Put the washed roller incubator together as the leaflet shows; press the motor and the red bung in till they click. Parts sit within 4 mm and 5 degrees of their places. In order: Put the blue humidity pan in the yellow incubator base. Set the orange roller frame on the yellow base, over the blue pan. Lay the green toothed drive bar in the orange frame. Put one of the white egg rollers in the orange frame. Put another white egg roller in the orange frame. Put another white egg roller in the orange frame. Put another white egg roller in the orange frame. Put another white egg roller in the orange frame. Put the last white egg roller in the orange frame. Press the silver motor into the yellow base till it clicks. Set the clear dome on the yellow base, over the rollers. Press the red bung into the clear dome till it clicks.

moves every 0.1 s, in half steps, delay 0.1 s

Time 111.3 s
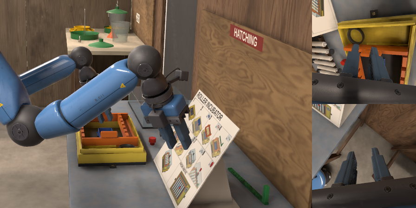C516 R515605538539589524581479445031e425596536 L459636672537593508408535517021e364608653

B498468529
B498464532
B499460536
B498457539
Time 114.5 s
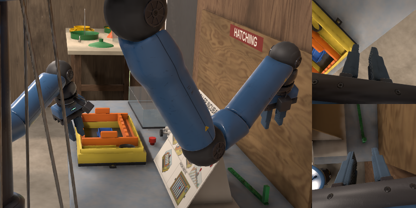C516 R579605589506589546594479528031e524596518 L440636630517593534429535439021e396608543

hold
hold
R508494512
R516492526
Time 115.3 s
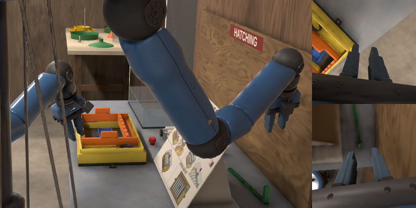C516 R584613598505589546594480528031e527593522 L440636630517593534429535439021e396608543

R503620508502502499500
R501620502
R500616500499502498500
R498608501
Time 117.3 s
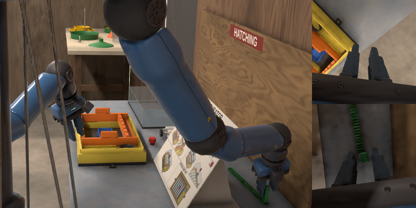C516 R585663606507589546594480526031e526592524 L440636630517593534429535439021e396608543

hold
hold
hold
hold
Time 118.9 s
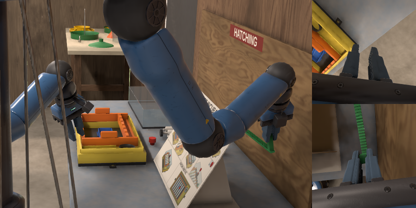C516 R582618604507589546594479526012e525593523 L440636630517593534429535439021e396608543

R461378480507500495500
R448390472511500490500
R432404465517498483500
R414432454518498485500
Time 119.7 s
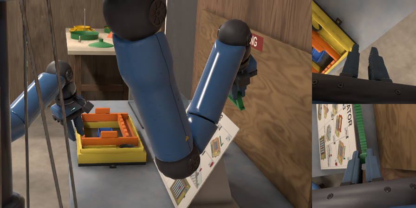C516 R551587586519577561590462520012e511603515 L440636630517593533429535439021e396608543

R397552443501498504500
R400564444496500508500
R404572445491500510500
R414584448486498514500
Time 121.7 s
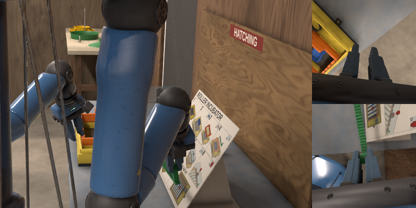C516 R512631563507588546594479526012e479611469 L440636630517593534429535439021e396608543

B501508493
B503515486
B505523479
B507531472
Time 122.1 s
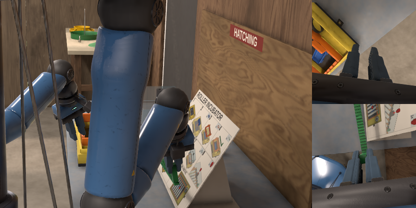C516 R511631563508588546595480523012e475611470 L441635632518593533427535441021e394608546

B509539466
B510545460
B511550454
B513555449
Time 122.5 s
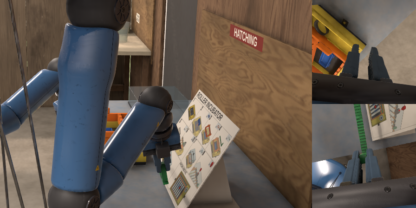C516 R503631563514588545597479510012e454611476 L442636641522593530420535451021e384608562

B514559446
B515562443
B516564440
B517566438
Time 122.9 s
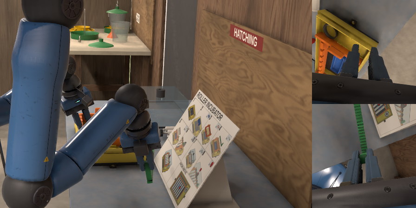C516 R492630565522588542598479493012e429611487 L446635652527593526413535466021e376608585

B517567438
B516567439
R500500500 B516565440
B515562442
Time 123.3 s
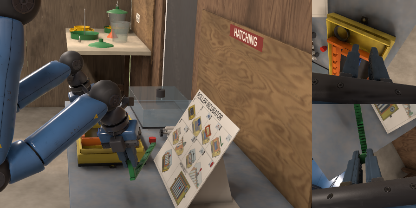C516 R483631569528588537595479477012e411611500 L452636662531593521408535481021e372608604

B514559445
B513556448
B512551453
B511545458
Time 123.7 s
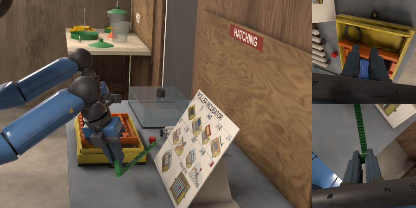C516 R474630573534588532590479461012e391611518 L459636671534593516406535496021e371608628

B509539464
B507533470
B505525477
B503517484
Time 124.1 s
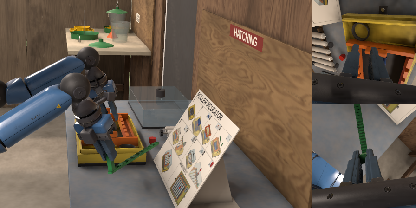C516 R470631578537588528585479452012e380611532 L465636676536593512407535506021e373608644

B501509491
B501504497
B504506500
B509513501
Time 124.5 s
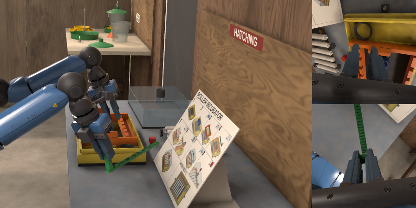C516 R469630578538588528584479450012e378611537 L466635677536593511407535509021e373608649

B514521501
B519529500
B523536500
B527541500
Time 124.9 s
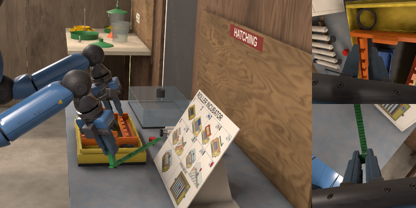C516 R471631593538588528584479450012e380611551 L468636691536593511407535508021e375608663

B530545501
B532548501
B534552500
B536554500
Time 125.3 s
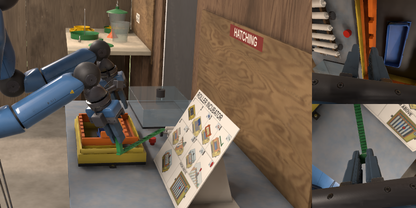C516 R474631615538588528584479450012e383611570 L472636713536593511407535508021e378608681

B538556500
B538557501
B538557501
B537556500
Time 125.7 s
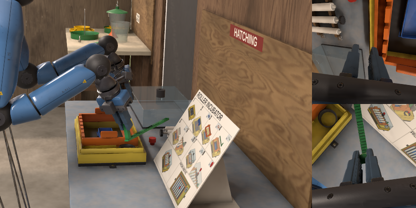C516 R480631649538588527584479451012e389611607 L477636748536593511407535508021e384608718

B535553500
B533549500
B530545501
B527541501
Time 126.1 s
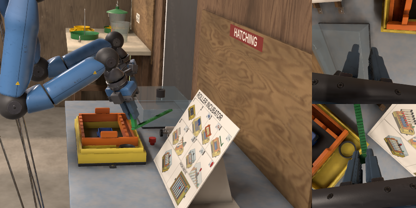C516 R484631676538588527584479451012e393611633 L481636774536593511407535508021e388608745

B523535500
B519529500
B515522500
B510515500
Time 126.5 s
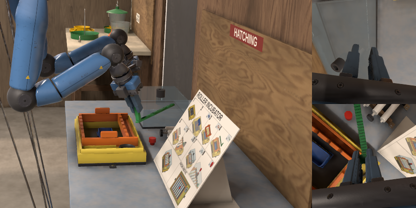C516 R486631692538589527585479451012e395611649 L483636790536593511407535508021e390608761

B505508500
hold
hold
hold
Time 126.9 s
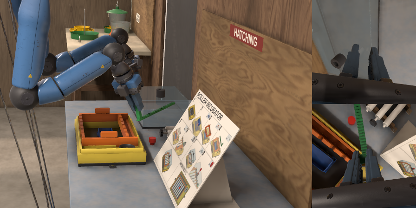C516 R486631694538588527585479451012e395611652 L483636792536593511407535508021e390608763

hold
hold
hold
R497512503501492502500
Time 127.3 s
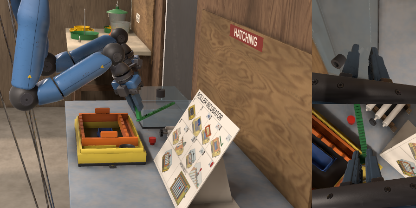C516 R486631694538588528585479451012e395611651 L483636792536593511407535508021e390608763

R493524505502480506500
R489528504505456513500
R486528507507432519500
R486528507504424522500
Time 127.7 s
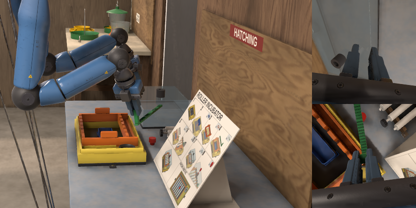C516 R484637695519590540597489480012e400611655 L483635792536593511407535508021e390608763

R487526505499430522500
R492524501499454515500
R496524499500478506500
R496514499501492502500
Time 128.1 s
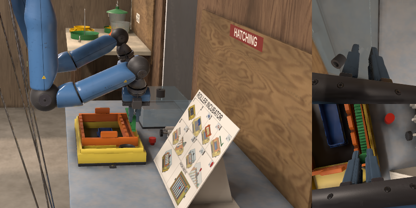C516 R482643695493591542599500517012e410612657 L484636792536593511407535508021e390608763

hold
hold
R500500500
hold
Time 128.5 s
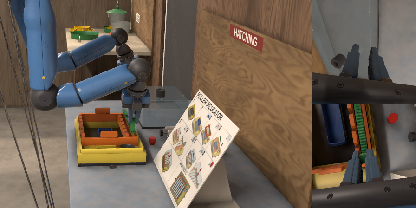C516 R482643695493591542598500517012e411612657 L483636792536593511407535508021e390608763

hold
hold
R499500498
hold
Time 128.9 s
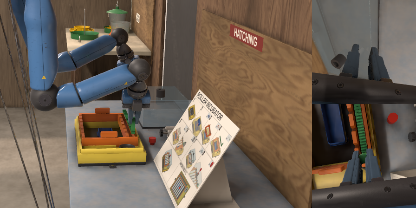C516 R482643695493591542598500517012e410612657 L483636792536593511407535508021e390608763

hold
hold
R502504499
R502508499498500501500
R499514498
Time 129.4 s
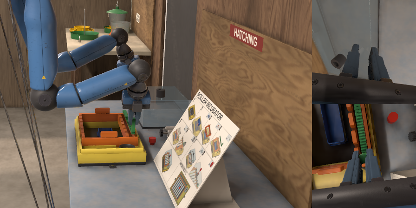C516 R482644695492591541598500517012e411612657 L483636792536593511407535508021e390608763

R497520499
R500524500
R500524500
R500522500
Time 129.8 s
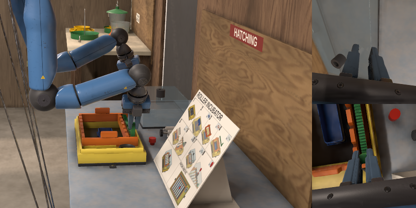C516 R482648695492591541598501517012e410612657 L483636792536593511407535508021e390608763

R500520500
R500516500
R497510499
R497510499
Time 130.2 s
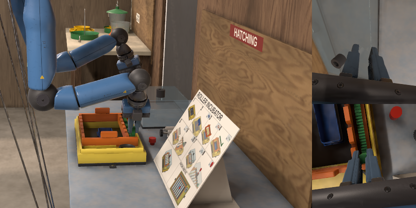C516 R482652695493591541598500517012e409612657 L483636792536593511407535508021e390608763

hold
hold
R499506498
R499500498
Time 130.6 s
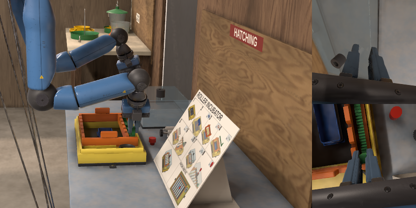C516 R482652695493591541598500517012e409612657 L483636792536593511407535508021e390608763

R499490498
R500478500499500498500
R500472500
R498474501
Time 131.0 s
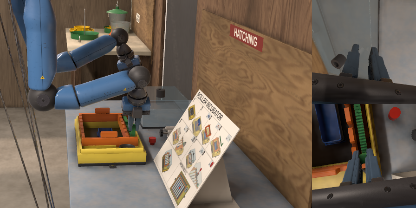C516 R482649695493591541598499517012e409612657 L483636792536593511407535508021e390608763

R499480503
R501486502
hold
hold
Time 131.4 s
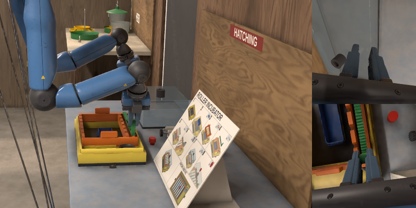C516 R482645695493591541598499517012e410612657 L483636792536593511407535508021e390608763

hold
R499500498
R499502498501500502500
R497510499
R499518498
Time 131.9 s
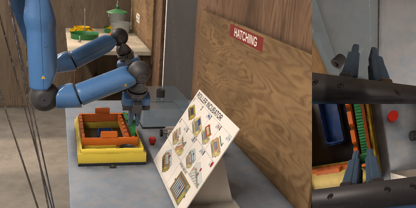C516 R482645695493591541598500517012e410612657 L483636792536593511407535508021e390608763

R500520500
R500520500
R498520501
R498520501
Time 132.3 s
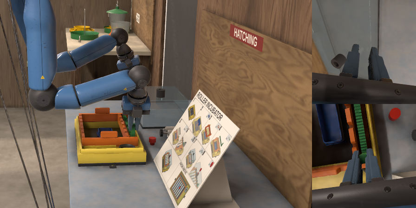C516 R482650695492591541598500517012e409612657 L483636792536593511407535508021e390608763

R500516500
R500508500
R500502500
hold
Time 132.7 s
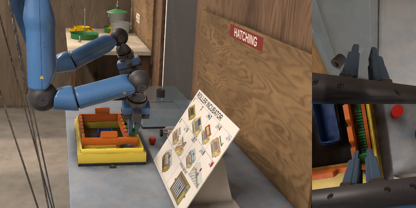C516 R482653695492591541598500517012e408612657 L483636792536593511407535508021e390608763

hold
R500502500500500500515
hold
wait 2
R500500500
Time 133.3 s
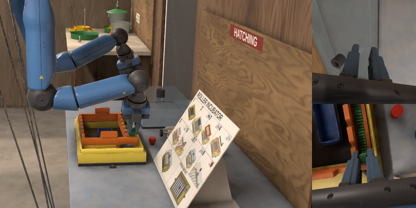C516 R482653695493591541598500517027e408612657 L483636792536593511407535508021e390608763

hold
R499492496
R501482491
R506466494499498498500
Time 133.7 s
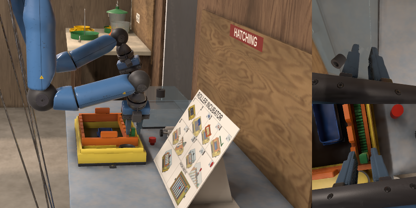C516 R482653695493591541598500517027e408612657 L483636792536593511407535508021e390608763

R513448500501492496500
R528444526499480490503
R552456562496462478500
R566472589496446470500
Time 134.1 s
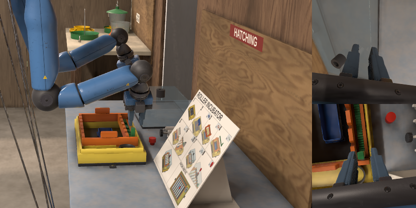C516 R487642698494592540596494528027e418612659 L483636792536593511407535508021e390608763

R571484598492438467500
R572492602492434465500
R571498600489430464500
R571502600487428464500
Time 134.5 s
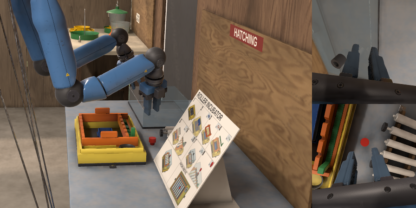C516 R500639717500594534573477565030e431609666 L483636792536593511407535508021e390608763

R571506598486430467500
R571516598485432469500
R570528596486436471500
R556552575487444475500
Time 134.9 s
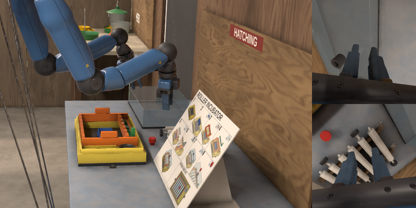C516 R516640739507596525523474594030e446602681 L483636792536593512407535508021e390608763

R534582541487452481500
R514586516491466486500
R506564506
R503538501499496498500
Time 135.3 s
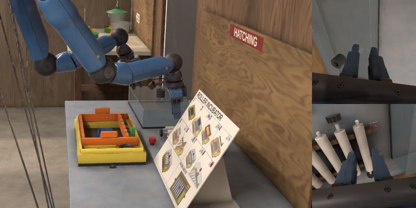C516 R524657751513597520483483597030e453595690 L483636792536593511407535508021e390608763

hold
hold
hold
hold
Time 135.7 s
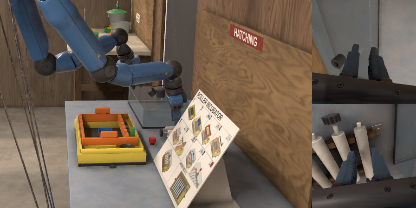C516 R524660751513597520482483597030e454594691 L483636792536593511407535508021e390608763

hold
R499500498
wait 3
R501508502
R503518503501502497500
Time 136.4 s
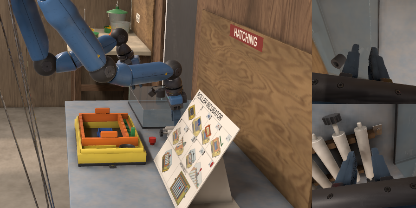C516 R525660751513597520483483597030e454594691 L483636792536593511407535508021e390608763

R505530507
R505538509
R505530509
R504520505500500500485
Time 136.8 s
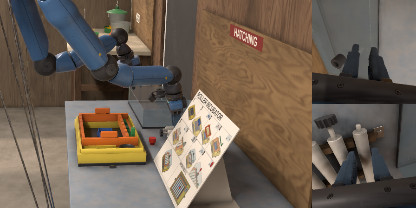C516 R525667752515597520483483597030e455593692 L483636792536593511407535508021e390608763

hold
R500500500
hold
hold
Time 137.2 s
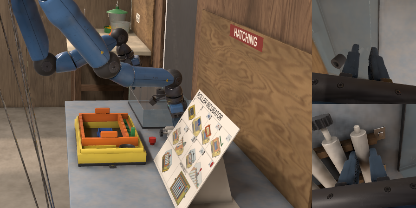C516 R526669753515597520483483597022e457591693 L483636792536593511407535508021e390608763

hold
hold
R500490500500500500504
R500480500
R500460500
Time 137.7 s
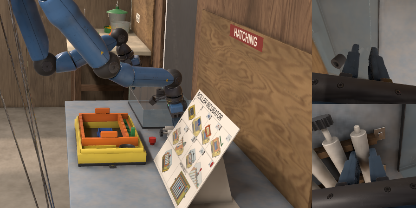C516 R526668753515597520483483597022e456592693 L483636792536593511407535508021e390608763

R493442498
R470430498504500501500
R440426498511500502500
R409440496514500504500
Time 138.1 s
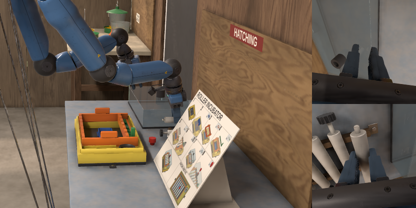C516 R523657753515597521483481597022e452596690 L483636792536593511407535508021e390608763

R387458493517500505500
R377474495520500503500
R375486495523500505500
R375494495523500505500
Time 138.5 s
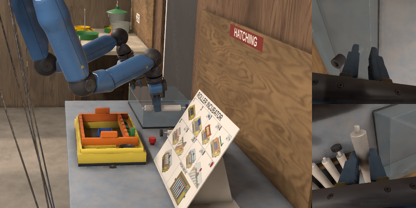C516 R501646751513593534484469594022e435606679 L483636792536593511407535508021e390608763

R375496495523498505500
R375498493523498505500
R375500493523500505500
R375502495521500505500
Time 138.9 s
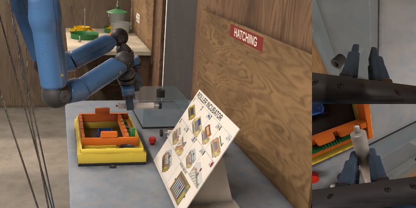C516 R473645750510587549485453587022e416612663 L483636792536593511407535508021e390608763

R377502495518498504500
R394508493516498503500
R417518493511500502500
R453526498507500502500
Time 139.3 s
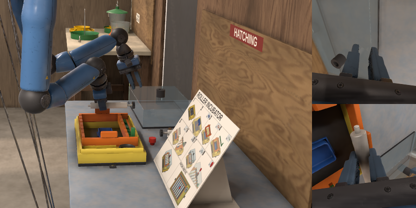C516 R447646748508579560486441579022e404611644 L483636792536593511407535508021e390608763

R483528500
R498518501
R501506502
hold
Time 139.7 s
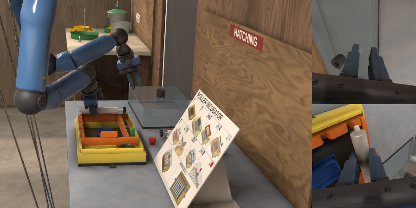C516 R441651748507577563487438578022e402610639 L483636792536593511407535508021e390608763

hold
R500504500
R503510501
R503516501501500502500
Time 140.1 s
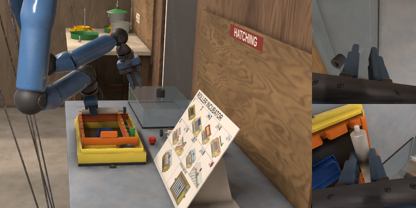C516 R441652748507577563486438578022e402610639 L483636792536593511407535508021e390608763

R500520500
R500522500500500500500
R499522498
R499514498
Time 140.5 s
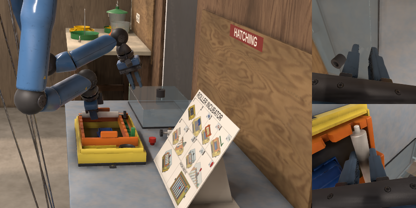C516 R441657748507578563487438578022e402610639 L483636792536593511407535508021e390608763

R497508499
R500504500
hold
hold
